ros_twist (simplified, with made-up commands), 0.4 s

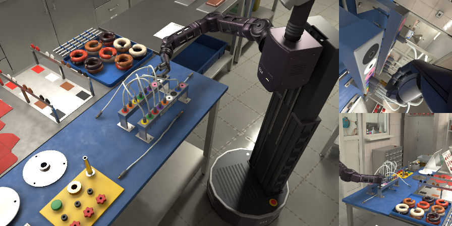R 549 -251 159, 87 42 -24, -44 90 0, 11, tips 13 26 105, 20 49 105, 5 50 104, -8 36 47, -18 35 43. Base. Camera 757 845 1077, -17 -66 -73, -97 25 0

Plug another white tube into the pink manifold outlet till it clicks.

twist: {linear: {x: -0.001, y: 0.005, z: -0.062}, angular: {x: 0.01, y: -0.04, z: 0.00}}
gripper: {position: 0.000}
thumb: {thumb_x: -0.004, thumb_y: 0.001, thumb_z: -0.002}
index: {index_x: 0.000, index_y: 0.000, index_z: 0.000}
middle: {middle_x: -0.002, middle_y: 0.003, middle_z: -0.001}
ring: {ring_x: 0.000, ring_y: 0.000, ring_z: 0.000}
little: {little_x: 0.000, little_y: 0.000, little_z: 0.000}
cmd_vel: {linear: {x: 0.000, y: 0.000}, angular: {z: 0.000}}
